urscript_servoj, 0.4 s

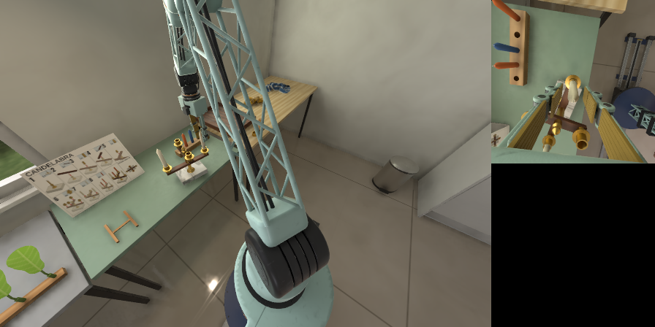R joints 25 39 102 0 39 64, 726 -332 1000, 0 0 -100, -100 -1 0, 50. Torso joints 172. Base. Camera 28 146 1602, 42 -55 -73, -80 -60 0
servoj([0.4445, 0.6790, 1.7880, -0.0016, 0.6777, 1.1186])
rq_move(183)
set_torso([0.172])
set_base([0.000, 0.000, 0.0000])

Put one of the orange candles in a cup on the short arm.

servoj([0.4431, 0.6437, 1.7687, -0.0018, 0.7319, 1.1201])
